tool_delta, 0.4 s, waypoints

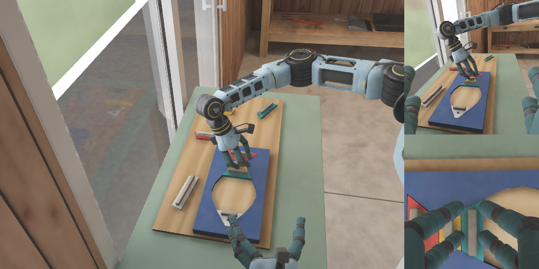R 83 779 768, 43 90 -10, -23 0 -97, 14, tips 19 -15 131, 19 15 131, -19 15 131, -19 -15 131. L 91 590 395, 0 7 100, 100 8 -1, 112, tips 19 66 131, 19 -66 131, -19 -66 131, -19 66 131. Base. Camera 866, -4 65 76, 100 5 0

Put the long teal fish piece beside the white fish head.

R505480496503502494518t500491500i500509500m500509500r500491500 L500500500500500500500 B500500500
